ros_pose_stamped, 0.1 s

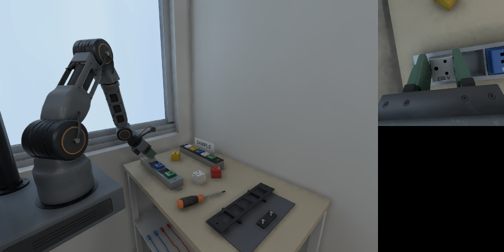R 451 142 70, 63 -11 -77, -16 -99 0, 37. Base. Camera -28 -588 438, 70 66 -26, 68 -73 -2
pose: {position: {x: 0.4515, y: 0.1419, z: 0.0699}, orientation: {x: 0.938, y: -0.076, z: 0.337, w: 0.029}}
gripper: {position: 0.0368}
base: {forward: 0.0000, left: 0.0000, turn_left: 0.000}

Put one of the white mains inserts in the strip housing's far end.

pose: {position: {x: 0.4515, y: 0.1422, z: 0.0584}, orientation: {x: 0.938, y: -0.076, z: 0.337, w: 0.028}}
gripper: {position: 0.0270}
